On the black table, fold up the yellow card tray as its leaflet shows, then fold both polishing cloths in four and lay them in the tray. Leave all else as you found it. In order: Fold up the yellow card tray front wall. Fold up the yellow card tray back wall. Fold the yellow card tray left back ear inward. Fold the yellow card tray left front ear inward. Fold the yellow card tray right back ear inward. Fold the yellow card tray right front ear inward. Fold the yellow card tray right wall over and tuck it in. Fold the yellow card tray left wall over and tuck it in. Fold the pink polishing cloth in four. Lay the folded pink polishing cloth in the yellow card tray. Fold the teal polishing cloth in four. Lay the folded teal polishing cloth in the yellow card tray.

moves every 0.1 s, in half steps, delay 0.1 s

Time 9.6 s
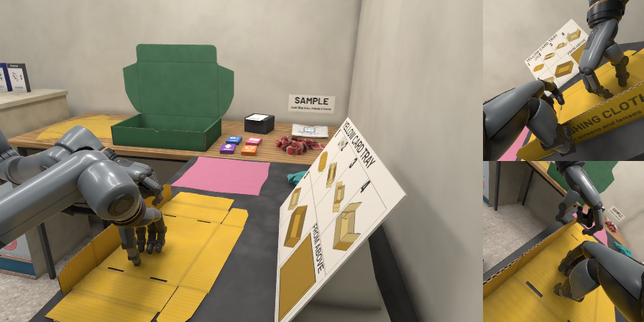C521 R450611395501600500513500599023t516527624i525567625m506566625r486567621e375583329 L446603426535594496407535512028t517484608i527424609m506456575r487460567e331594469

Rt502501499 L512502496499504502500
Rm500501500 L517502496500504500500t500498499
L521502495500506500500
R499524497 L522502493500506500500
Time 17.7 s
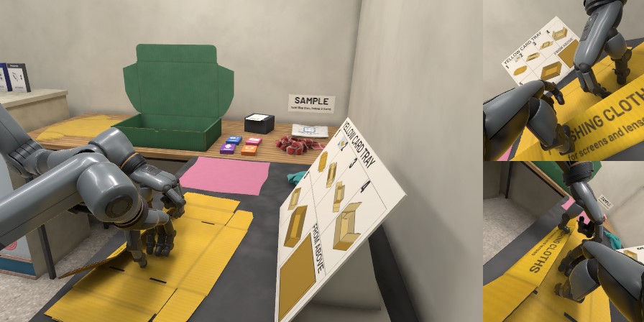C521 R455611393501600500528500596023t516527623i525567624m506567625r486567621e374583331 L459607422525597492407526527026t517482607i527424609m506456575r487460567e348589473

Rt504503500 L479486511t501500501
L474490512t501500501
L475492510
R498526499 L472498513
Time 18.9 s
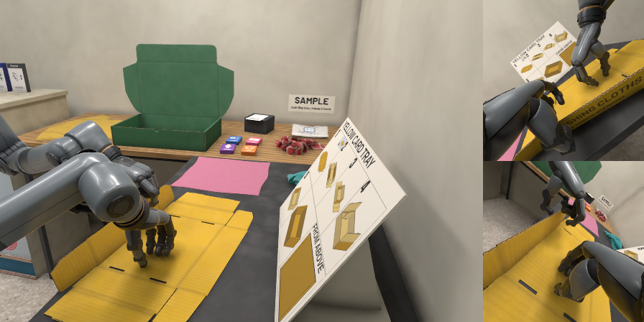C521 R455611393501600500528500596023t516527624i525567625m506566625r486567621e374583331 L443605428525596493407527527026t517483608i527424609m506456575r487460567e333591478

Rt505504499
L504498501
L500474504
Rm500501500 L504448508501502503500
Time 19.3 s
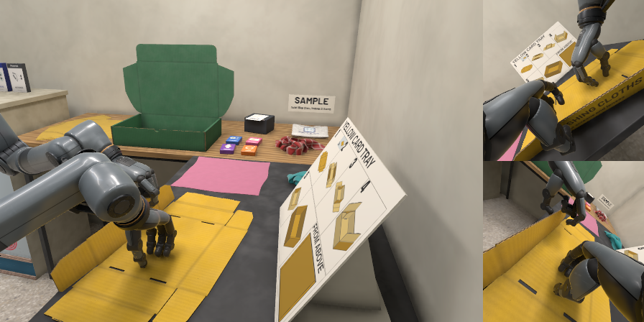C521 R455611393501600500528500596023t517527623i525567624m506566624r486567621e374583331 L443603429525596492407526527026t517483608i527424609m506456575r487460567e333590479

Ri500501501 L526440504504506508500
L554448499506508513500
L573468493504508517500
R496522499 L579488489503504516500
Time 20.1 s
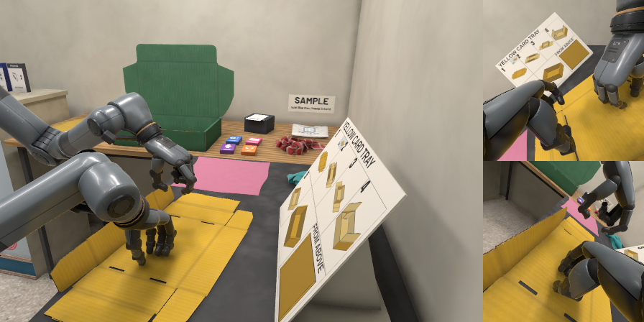C521 R454610393500600500530500595020t521530623i525567625m506567625r486567621e373584330 L468594424506600497406507533026t517483608i527424609m506456575r487460567e368579473

R484496509500508500500t496497500i500500499 L573518470505500510500
R486500508i500499499 L571522471505500510500
R492512504 L570524473505500510500
R497518501 L566526473504500508500
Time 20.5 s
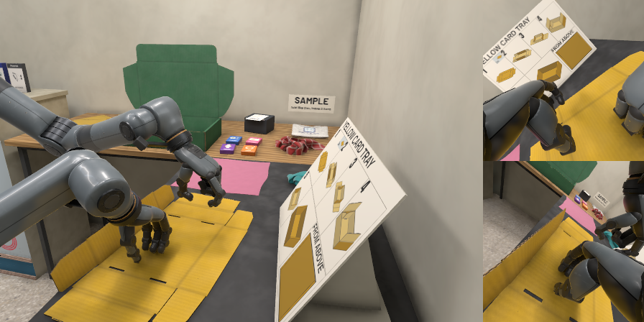C521 R451610395500600500534500594022t517528623i525567624m506567625r486567621e371585331 L483598418497600501406497534026t517483608i527424609m506456575r487460567e383569464

R498520499 L564532473502500505500e550444453
R498522499 L561538474502500505500e549434454
R498524499 L552540481502500505500e542438450
L541544488502498505500e530450443
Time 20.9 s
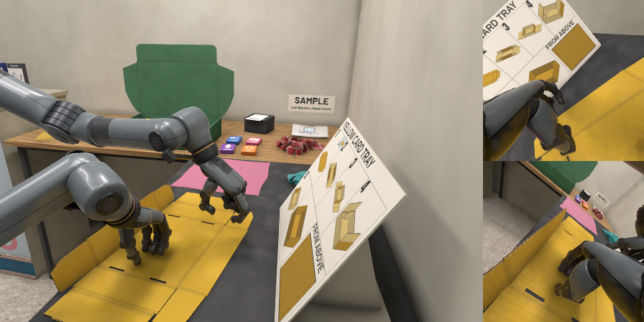C521 R451611395501600500534499594023t517527623i525566624m506567624r486567621e371585331 L495604413491600503406491534026t517483608i527424609m506456575r487460567e394555453

R499524497t500499501 L524548492e516472452
Ri500500501 L511544498
L504530501
L504516501500500500500
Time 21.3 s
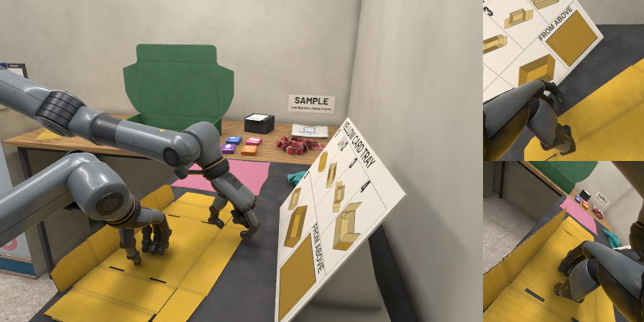C521 R451611395501600500534499594022t517527623i525566625m506567624r486567621e371585331 L498612412490599503406490533026t517483608i527424609m506456575r487460567e396551445

Rt501499501
hold
Ri500501500
Ri500501500 L501510503
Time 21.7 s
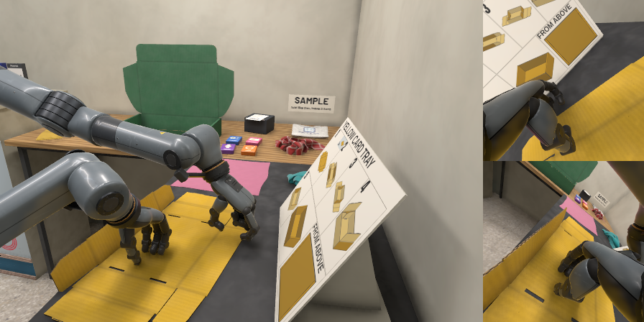C521 R451611395501600500534499594022t517527624i525566625m506567624r486567621e371585331 L498612412490599503406490533026t517483608i527424609m506456575r487460567e396551445

L501516503
Ri500501500 L502518501
Ri500502500 L504514500
L504510500
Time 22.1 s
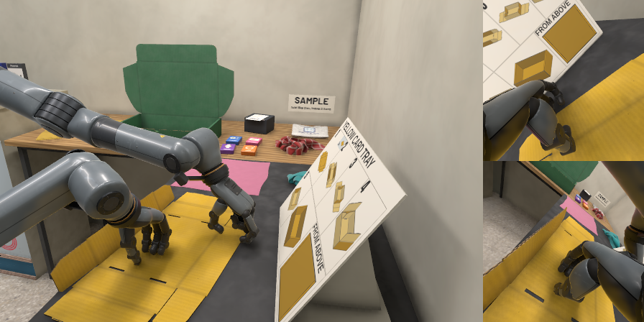C521 R451611395501600500534500594022t517528624i525566625m506567624r486567621e371585331 L498615413490599503406490533026t517483608i527424609m506456575r487460567e395551444

L503508499
L503506499
hold
hold
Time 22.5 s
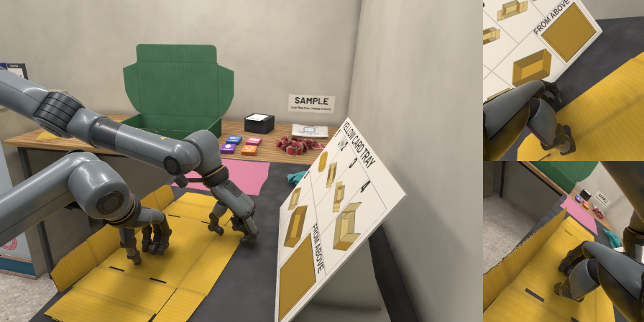C521 R451611395501600500534500594022t517528624i525567625m506567624r486567621e371585331 L498615412490599504406490533026t517483608i527424609m506456575r487460567e395551444

Rt501498500 L503506499
L502510501
hold
Rt501498501i500501501
hold
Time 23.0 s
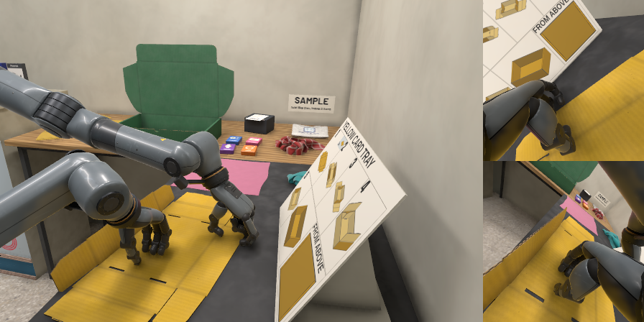C521 R451611395501600500534499594023t517527623i525566625m506567624r486567621e371585331 L497616413490599503406490533026t517483608i527424609m506456575r487460567e395551443

hold
R499524497499500502500 L504506500
L504508500
hold
hold
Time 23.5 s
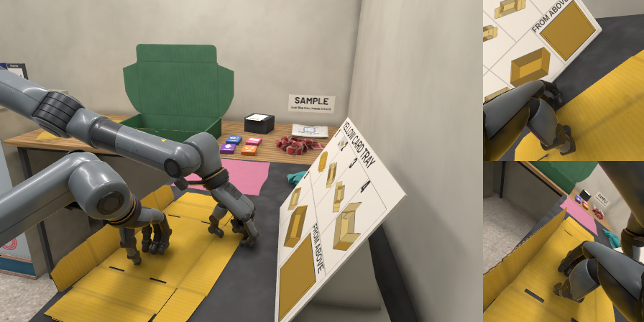C521 R451611395501600500534500594023t517527624i525566625m506567624r486567621e371585331 L497617412490599503406490533026t517483608i527424609m506456575r487460567e395550442

L504504501
Ri500502500
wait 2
L502506501
Ri500502501 L502508501
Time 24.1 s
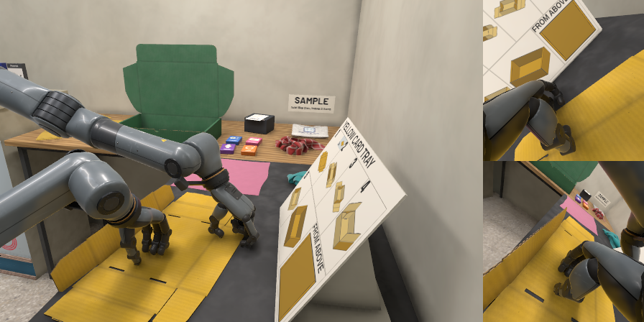C521 R451611395500600500534500594023t517527624i525566624m506567624r486567621e371585331 L498617412490599504406490533026t517483608i527424609m506456575r487460567e395550442

L502508501
hold
hold
L499508502
L495508502
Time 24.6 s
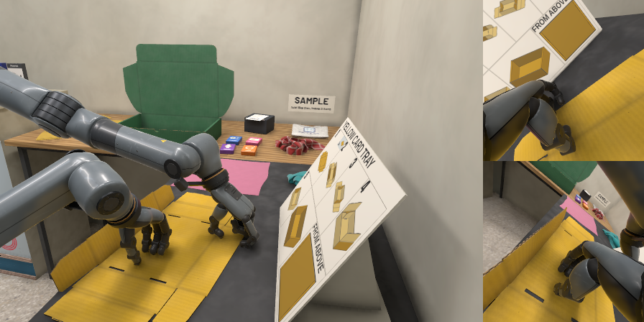C521 R451611395501600500534500594023t517527624i525566625m506567624r486567621e371585331 L498617412491600503406490533026t517483608i527424609m506456575r487460567e395551443

Ri500503500 L494508504
L494508504
L494508504
Rt501497501 L494508504
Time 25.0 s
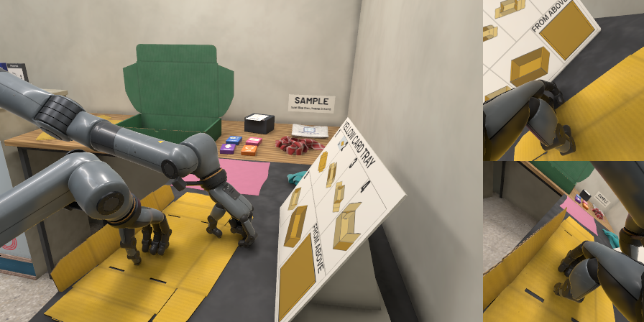C521 R451611395501600500534500594023t517528624i525567624m506567624r486567621e371585331 L496617413491600503406490533027t517483608i527423609m506456575r487460567e394554446

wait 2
Li500504500
hold
Ri500501501 Li500505500
L499506502
Rt500496501 L499502502i500506500
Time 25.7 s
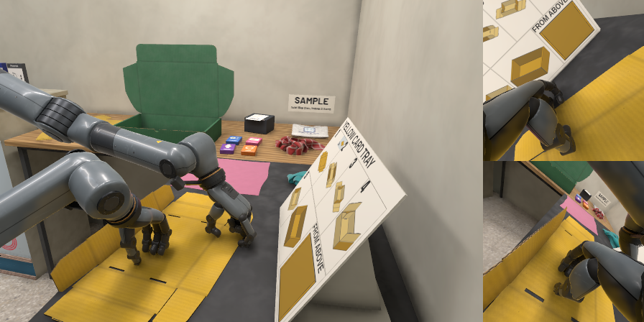C521 R451611395500600500534500594023t517527624i525566625m506567624r486567621e371585331 L496617413491600503406490533028t517483607i527421610m506456575r487460567e394555447

L499498504
L499496504
L499492502i500507498
L497490501i499508497
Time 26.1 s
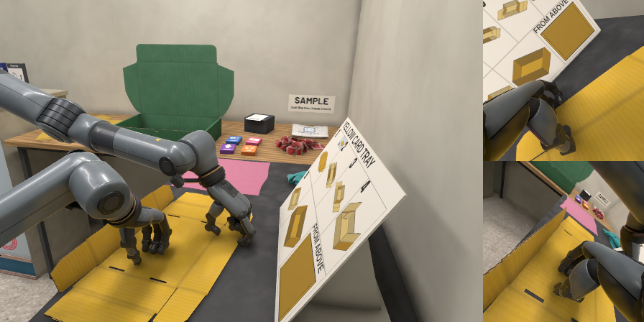C521 R451611395500600500533500594023t517527624i525566625m506567624r486567621e371585331 L495615413490599503406490533028t517483607i527421611m506456575r487460567e394555448

L497488501
Rt500497500 L497486503i499509497
L497482501i500499500
L497484503i501496501
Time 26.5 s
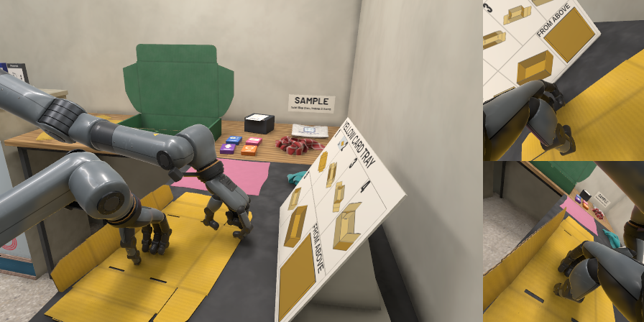C521 R451611395501600500534500594023t517526623i525566625m506567624r486567621e371585331 L494611414490599503406490533024t517483607i526429608m506456575r487460567e393557451

L499490502
Ri500503500 Li500497501
Rt501498501 L503502499
hold
Ri500503501 Lt500503501i500497500
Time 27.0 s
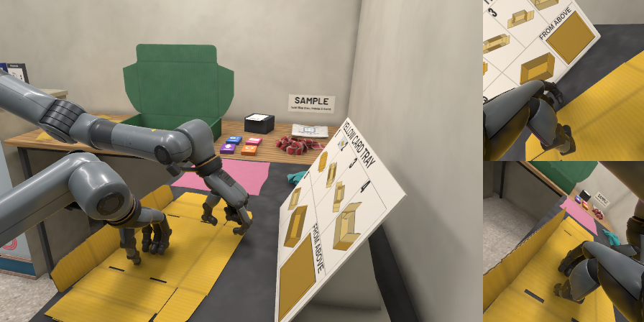C521 R451611395501600500534500594023t517527623i525567624m506567624r486567621e371585331 L494610414490599503406490533026t517483607i527424609m506456575r487460567e393557452

R499524497 L504504500t500508508i501492508
Rm500499500 L505504498501500498500t500512514i501488514
Rt500498501 L505504498t500509511
L504506500498500499500t500504505
